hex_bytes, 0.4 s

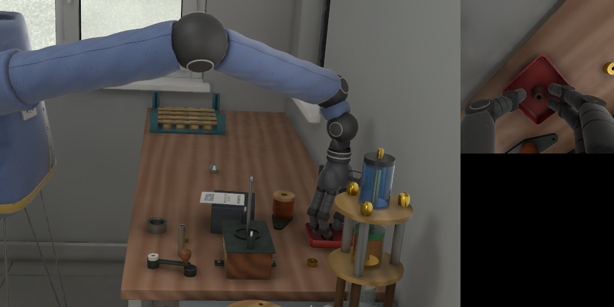R 297 702 1580, -2 100 -3, -68 -3 -73, 41, tips 0 -33 176, 15 30 178, -15 31 178. Base. Camera 737, 2 31 95, 100 -6 0

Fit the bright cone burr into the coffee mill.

6EA7D54CF8077F7908BC980082A7FF8007EC8078007E77FA800800800
